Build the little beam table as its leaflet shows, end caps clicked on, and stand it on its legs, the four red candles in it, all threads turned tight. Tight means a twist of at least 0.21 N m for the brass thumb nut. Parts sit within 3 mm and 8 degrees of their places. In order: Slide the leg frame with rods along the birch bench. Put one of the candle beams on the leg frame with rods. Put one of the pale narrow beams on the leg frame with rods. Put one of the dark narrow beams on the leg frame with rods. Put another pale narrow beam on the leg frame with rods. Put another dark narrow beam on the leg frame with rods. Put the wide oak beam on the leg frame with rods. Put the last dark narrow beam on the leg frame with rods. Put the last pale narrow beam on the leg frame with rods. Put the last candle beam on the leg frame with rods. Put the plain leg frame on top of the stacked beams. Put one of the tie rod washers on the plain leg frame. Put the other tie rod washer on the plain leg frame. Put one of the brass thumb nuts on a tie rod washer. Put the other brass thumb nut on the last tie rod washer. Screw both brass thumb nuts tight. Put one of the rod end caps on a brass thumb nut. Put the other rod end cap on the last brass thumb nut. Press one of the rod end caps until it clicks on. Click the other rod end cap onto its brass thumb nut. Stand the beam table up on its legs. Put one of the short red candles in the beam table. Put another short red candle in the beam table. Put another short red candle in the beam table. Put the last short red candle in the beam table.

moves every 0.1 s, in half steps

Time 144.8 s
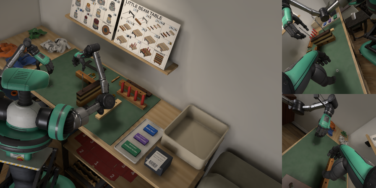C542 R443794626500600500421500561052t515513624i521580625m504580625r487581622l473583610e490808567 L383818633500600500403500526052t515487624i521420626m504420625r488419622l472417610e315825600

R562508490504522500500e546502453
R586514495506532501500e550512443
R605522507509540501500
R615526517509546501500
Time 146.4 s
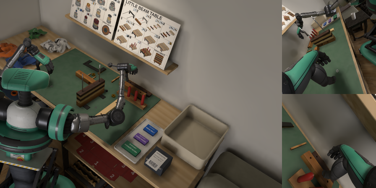C542 R529819646521597512534482592053t515513624i521581625m504581625r487582622l473584610e508815542 L383818632500600500403500526052t515487624i521420626m504420625r488419622l472417610e316825600

R569556520506550490500
R550556509503544490500
R525554496502534492500
R507548488501524494500
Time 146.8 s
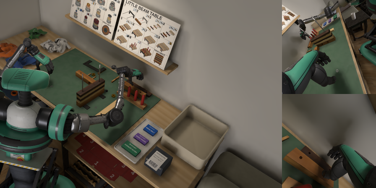C542 R538830647529595507556477579053t515513624i521581625m504581625r487582622l473584610e506818545 L383818632500600500403500526052t515487624i521420626m504420625r488419622l472417610e316825600

R494536483502512497500
R490524485
R493510489
hold
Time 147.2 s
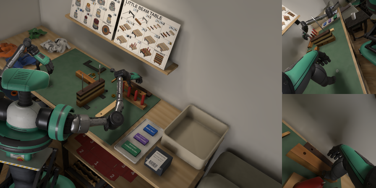C542 R537835645531595506559476577053t515513624i521581625m504581625r487582622l473584610e507820541 L383818632500600500403500526052t515487624i521420626m504420625r488419622l472417610e316825600

hold
hold
R498510499
R496522500498498499500
R497532498
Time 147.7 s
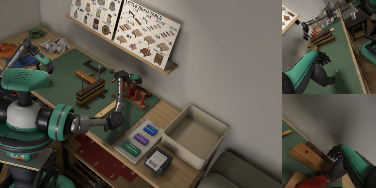C542 R536837645531595506558476578053t515513624i521581625m504581625r487582622l473584610e507821541 L383818632500600500403500526052t515487624i521420626m504420625r488419622l472417610e316825600

R498534499500498500500
R501536498
R500534500
R500526500
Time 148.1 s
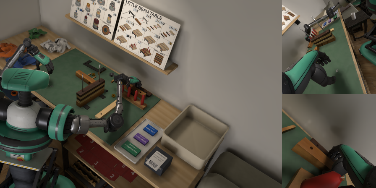C542 R537845645531595506558476578053t515513624i521581625m504581625r487582622l473584610e507823539 L383818632500600500403500526052t515487624i521420626m504420625r488419622l472417610e316825600

R498516499
hold
hold
hold
Rt500506500i500494500m500495500r500494500l500496500
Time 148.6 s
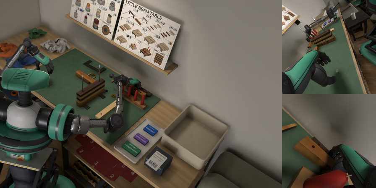C542 R536846645531595506558476578053t515513624i521581625m504581625r487582622l473584610e507824539 L383818632500600500403500526052t515487624i521420626m504420625r488419622l472417610e316825600

Rt500511500i500489500m500489500r500489500l500491500
Rt500512500i500488500m500488500r500488500l500490500
Rt500504500i500497500m500499500r500495500
R500502500t501516496i500494498m500499499r500497499
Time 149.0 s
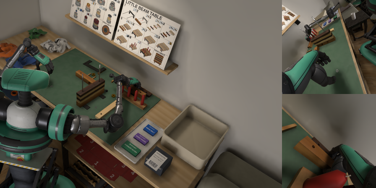C542 R536846645531595506558476578037t515520625i521572626m504573625r487573622l473573610e507824539 L383818632500600500403500526052t515487624i521420626m504420625r488419622l472417610e316825600

Rt503531490i499488496m500495497r501495499
Rt504539485i499481495m500491497r501493498
Rt504536486i499481495
R501494498t504538485i499477494m501487497l499496500
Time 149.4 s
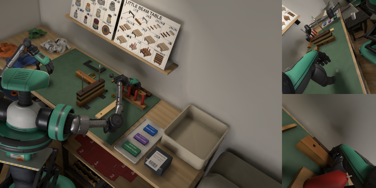C542 R536846645530595506558476578033t515524624i521572625m504573625r488573622l473573610e507824539 L383818632500600500403500526052t515487624i521420626m504420625r488419622l472417610e316825600

R501488498i500477493
R501476498t503537485
R498460499t502535486i500480494m500490497r500495499e502484504
R498450499t501531489i499483496m500492498
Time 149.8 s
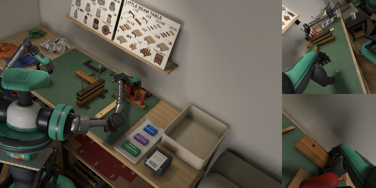C542 R536841645530595506558476578033t517523624i521571625m504571625r488572621l472569610e507822540 L383818632500600500403500526052t515487624i521420626m504420625r488419622l472417610e316825600

R499444497t500529490i499484496m500493498r500496499
R498452499t500527491i499485496
R498466499t499525492i500486496m500494498r500497500
R498480499t499524493i500486497
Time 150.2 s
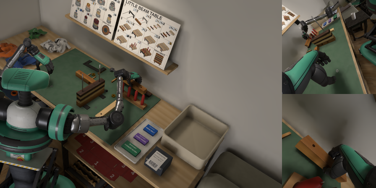C542 R536833645530595506558476578033t516523624i521571625m504571625r487572621l472569610e507820542 L383818632500600500403500526052t515487624i521420626m504420625r488419622l472417610e316825600

Rt499523493i500487497
Rr501496499
Rt499523493
Rt499524493
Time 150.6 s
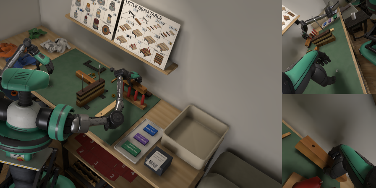C542 R536833645530595506558476578034t516523624i521571625m504571625r488572621l472569610e507819542 L383818632500600500403500526052t515487624i521420626m504420625r488419622l472417610e316825600

R499494497t499526492i499486496r500496499
R494484494
R488468488
R477440480500494500500t500527491m501493498
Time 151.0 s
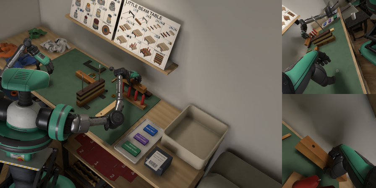C542 R535829644530595506558476578033t515523624i521571625m504571625r487572621l472569610e507819541 L383818632500600500403500526052t515487624i521420626m504420625r488419622l472417610e316825600

R469414470500486500500t500528491i500485496
R460396462500478500500
R454388459500474500500
R451388457499466502500e511464486
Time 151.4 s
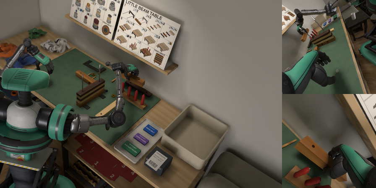C542 R527809637529595511545476586033t515523624i521571625m504571625r487572621l472569610e509814539 L383818632500600500403500526052t515487624i521420626m504420625r488419622l472417610e316825600

R448388455499460502500e509462489
R446390454499452502500e507468488
R441392454499446502500
R437396453498436503500
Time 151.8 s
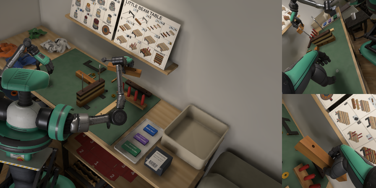C542 R516789629524595519514478596033t515523624i521571625m504571625r487572621l472569610e510807537 L383818632500600500403500526052t515487624i521420626m504420625r488419622l472417610e316825599

R432400453498428503500
R431408455499422502500
R429416458497418501500
R427430462497416501500
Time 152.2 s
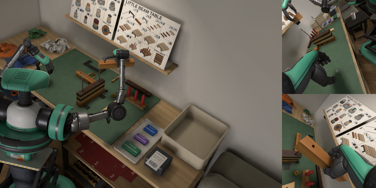C542 R502771620511596526464479591033t515523624i521571625m504571625r487572621l472569610e508801543 L383818632500600500403500526052t515487624i521420626m504420625r488419622l472417610e316825599

R423442466497416501500e481456533
R418458470497420501500e486452520
R413468474497428501500e487458513
R408488483497452501500e491480511
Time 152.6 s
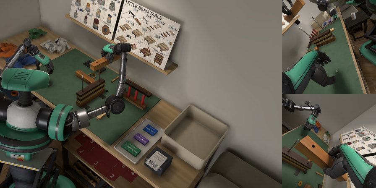C542 R485764615497596527423481561033t515523624i521571625m504571625r487572621l472569610e505793548 L383818632500600500403500526052t515487624i521420626m504420625r488419622l472417610e316825600

R405508492
R404530506
R407544515
R422548526
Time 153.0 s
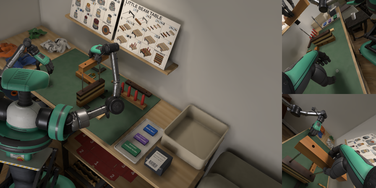C542 R467770617496597526421481558033t515523624i521571625m504571625r487572621l472569610e505796549 L383818632500600500403500526052t515487624i521420626m504420625r488419622l472417610e316825599

R439544529
R461532523
R475520515
R489508507
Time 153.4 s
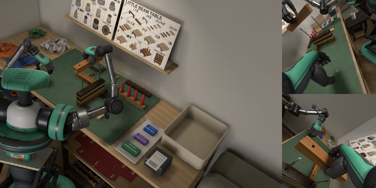C542 R459777621496597526421481558033t515523624i521571625m504571625r487572621l472569610e504800551 L383818632500600500403500526052t515487624i521420626m504420625r488419622l472417610e316825599

hold
hold
hold
R507498492
R513498487
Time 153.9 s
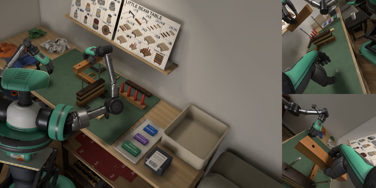C542 R460777621495597526421481558033t515523624i521571625m504571625r487572621l472569610e504800551 L383818632500600500403500526052t515487624i521420626m504420625r488419622l472417610e316825599

R518498481
R521498480499502502500
R520500482
R516502484500502500500
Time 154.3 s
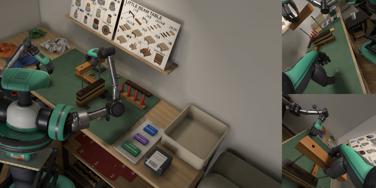C542 R464777618495597526422480559033t515523624i521571625m504571625r487572621l472569610e506801548 L383818632500600500403500526052t515487624i521420626m504420625r488419622l472417610e316825599

R510506487e512500477
R505506491e509500480
R503508495e506504490
R501514498
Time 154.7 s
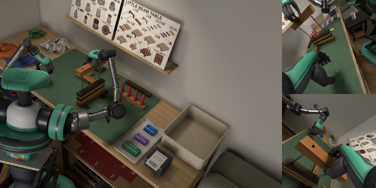C542 R465779616495597526422481559033t515523624i521571625m504571625r487572621l472569610e508801544 L383818632500600500403500526052t515487624i521420626m504420625r488419622l472417610e316825599

R500516500
R499512497
R499508495
hold
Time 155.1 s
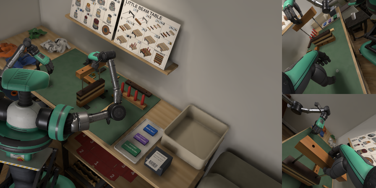C542 R465782616495597526422481559033t515523624i521571625m504571625r487572621l472569610e508803543 L383818632500600500403500526052t515487624i521420626m504420625r488419622l472417610e316825600

hold
hold
hold
R499502497
R500510500
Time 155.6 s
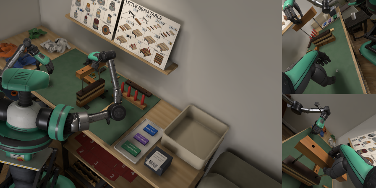C542 R465782616496597526422481559033t515523624i521571625m504571625r487572621l472569610e509803543 L383818632500600500403500526052t515487624i521420626m504420625r488419622l472417610e316825600

R501520498
R501528498
R499524497
R499516497
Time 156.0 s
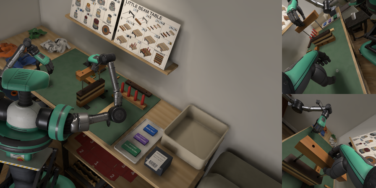C542 R465788616496597526422481559033t515523624i521571625m504571625r487572621l472569610e510806540 L383818632500600500403500526052t515487624i521420626m504420625r488419622l472417610e316825600

R499506497
hold
Rt499527491i500486497m500493498
hold
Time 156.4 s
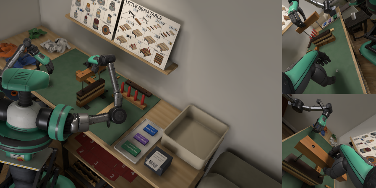C542 R465789616496597526422481559033t515523624i521571625m504571625r487572621l472569610e510806539 L383818632500600500403500526052t515487624i521420626m504420625r488419622l472417610e316825600

hold
R501502498
R501508498
R499518497
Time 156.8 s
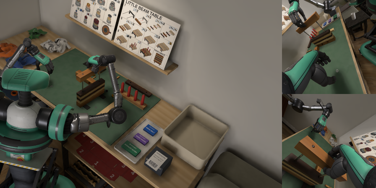C542 R465790616496597526422481559033t515523624i522571625m504571625r487572621l472569610e510807538 L383818632500600500403500526052t515487624i521420626m504420625r488419622l472417610e316825600

R498526499
R501534498t499526492i499487497
R501540498
R499544497
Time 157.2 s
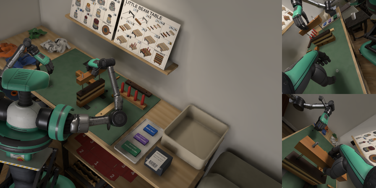C542 R465796616496597526422481559033t515523624i521571625m504571625r487572621l472569610e511809534 L383818632500600500403500526052t515487624i521420626m504420625r488419622l472417610e316825600

R498546499
R500544500499502502500
R501544498e506500466
R499542497500500500500e506498466
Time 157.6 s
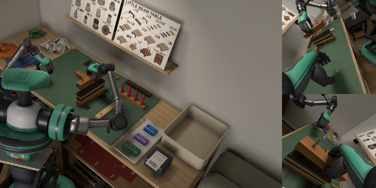C542 R465806616495597525422481560033t514523624i521571625m504571625r487572621l472569610e513810528 L383818632500600500403500526052t515487624i521420626m504420625r488419622l472417610e316825600

R499542497
R498540499
R500534500
R500522500
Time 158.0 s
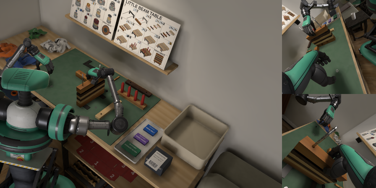C542 R465814616495597525422481559033t514523624i521571625m504571625r487572621l472569610e514810523 L383818632500600500403500526052t515487624i521420626m504420625r488419622l472417610e315825599

R501516498t500519495i500490498m500495499r500497499
Rt500507499i500497500m500498500r500499500
Rt500499500i500501500m500501500r500501500l500501500
Rt500499500i500501500m500501500r500501500l500502500
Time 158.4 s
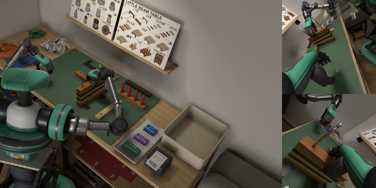C542 R465816616495597525422481559036t515521624i521572626m504573625r487573622l472570610e514810522 L383818632500600500403500526052t515487624i521420626m504420625r488419622l472417610e315825599

Rt500499500i500502500m500502500r500502500l500503500
Rt500498500i500502500m500502500r500503500l500503500
Rt500494500i500506500m500506500r500506500l500507500
Rt500492500i500507500m500507500r500507500l500511500
Rt500494500m500505500r500504500
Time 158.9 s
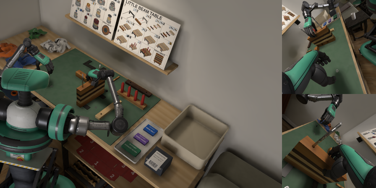C542 R465816616495597525422481559047t515516624i521578626m504578625r487579622l472578610e514810522 L383818632500600500403500526052t515487624i521420626m504420625r488419622l472417610e316825599

hold
hold
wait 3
R499484497
R499468497
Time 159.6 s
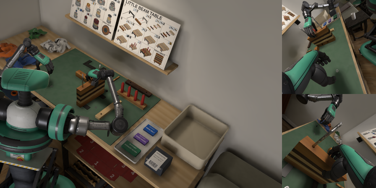C542 R465816616495597525422481559052t515513624i521580626m504580625r487581621l472583610e514810522 L383818632500600500403500526052t515487624i521420626m504420625r488419622l472417610e316825599

R500452500
R502444501t500498500i500502500m500503500r500503500l500502499
R513438510t500496500i500504500m500504500r500504500l500504499
R526436520500502500500
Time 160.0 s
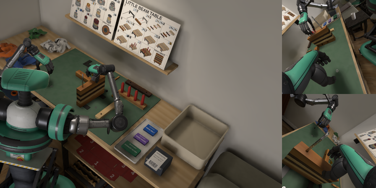C542 R466805617495597525422481559056t515511624i521582626m504582625r487583622l472584609e512810529 L383818632500600500403500526052t515487624i521420626m504420625r488419622l472417610e316825599

R540436538500508500500
R549440550497518501500
R557456561495536501500
R564478568493554500500
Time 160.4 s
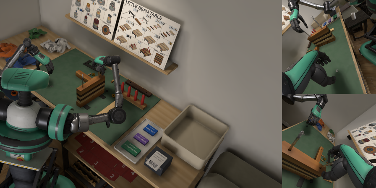C542 R475794626497597524430481569060t515509624i521584626m504584625r487584621l472587609e509808541 L383818632500600500403500526052t515487624i521420626m504420625r488419622l472417610e316825599

R571502572492570502500
R577520571491580504500
R583538568490584506500
R587552565492584505500e495496513
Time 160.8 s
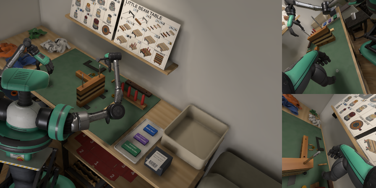C542 R491797640505599516473486595060t515509624i521584626m504584625r487584621l472587609e507805546 L383818632500600500403500526052t515487624i521420626m504420625r488419622l472417610e315825599

R591566558494580506500
R596574550496576507500
R598578539498568508500
R598582530499560506500
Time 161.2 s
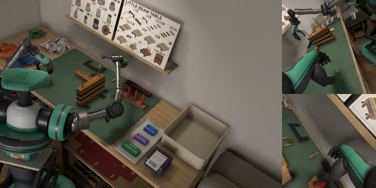C542 R509811650505600508524491597060t515509624i521584626m504584625r487584621l472587609e505806549 L383818632500600500403500526052t515487624i521420626m504420625r488419622l472417610e316825600

R599584521500552504500
R600586515500544504500
R599586505501534503500
R595582500501526503500
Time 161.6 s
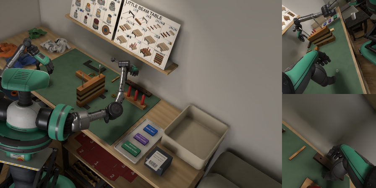C542 R528827653504600506553493585060t515509624i521584626m504584625r487584621l472587609e504810550 L383818632500600500403500526052t515487624i521420626m504420625r488419622l472417610e316825600

R585570494500516500500
R570556492
R549538492
R531524495
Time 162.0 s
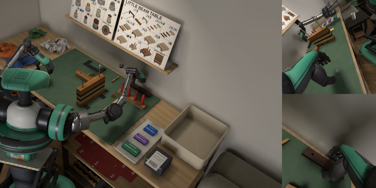C542 R543839652504600505558494581060t515509624i521584626m504584625r487584621l472587609e504813550 L383818632500600500403500526052t515487624i521420626m504420625r488419622l472417610e316825600

R514510496
hold
hold
hold
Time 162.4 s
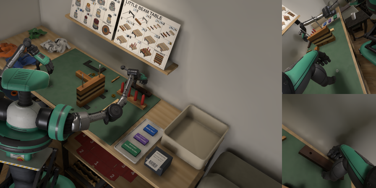C542 R544840652504600506558493581060t515509624i521584626m504584625r487584621l472587609e504813550 L383818632500600500403500526052t515487624i521420626m504420625r488419622l472417610e316825600

R500510500500502500500
R500520500e501502494
R500530500
R500530500
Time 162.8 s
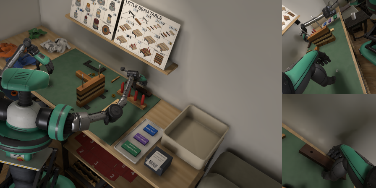C542 R545844652504600506559493580060t515509624i521584626m504584625r487584621l472587609e504814550 L383818632500600500403500526052t515487624i521420626m504420625r488419622l472417610e316825600

R498528499
R500518500
R500508500
hold
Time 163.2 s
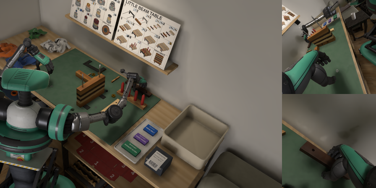C542 R545848652504600506559493580060t515509624i521584626m504584625r487584621l472587609e504815549 L383818632500600500403500526052t515487624i521420626m504420625r488419622l472417610e316825600

hold
Rt500504500i500498500m500497500r500497500l500495500
Rt500509500i500492500m500492500r500492500l500490500
Rt500513500i500489500m500488500r500488500l500486500
Rt500511500i500488500m500488500r500488500l500488500
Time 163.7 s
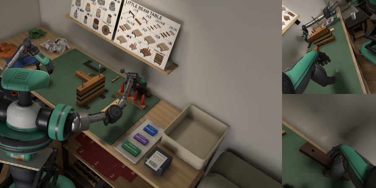C542 R545848652504600506559493580042t515519625i521576626m504576625r487576622l472575609e504815549 L383818632500600500403500526052t515487624i521420626m504420625r488419622l472417610e316825600

Rm500499500r500493500l500497500
R499498497t501505499i500497499m500501499r500498500
Rt502521494i499492497m500498498r500498500
Rt504535487i499484495m500492497r501497499
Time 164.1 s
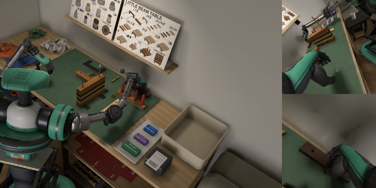C542 R545848652504600505559493580034t515524624i521573625m504573624r487572622l472574609e504815549 L383818632500600500403500526052t515487624i521420626m504420625r488419622l472417610e316825600

R500496500t503534487i499481495m500491498r501495499
R499488497t503536485i500475493m501487497r501493498l500498500
R498478496l500494500
R497460494
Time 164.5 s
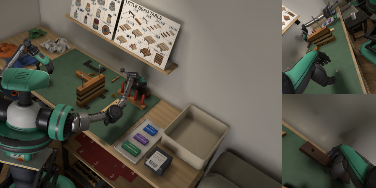C542 R544846651504600506559493580032t516525624i521572625m504572625r488571621l472570609e504815549 L383818632500600500403500526052t515487624i521420626m504420625r488419622l472417610e316825600

R495450492t502535486i499477493m500489497
R495452492t502532488i499479495m500490498r500495499
R496466495t501530489i499481495m500491498
R499482497t501527491i499483496m500492498r500496499
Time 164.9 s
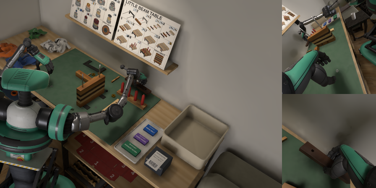C542 R544838651504600506559493580032t516524624i521572625m504571625r487571621l472568609e504812549 L383818632500600500403500526052t515487624i521420626m504420625r488419622l472417610e316825600

Rt500524492i500485496m500493498
Rt500522493m500494498
Rt499520494i500486497r500497499
Ri499487497
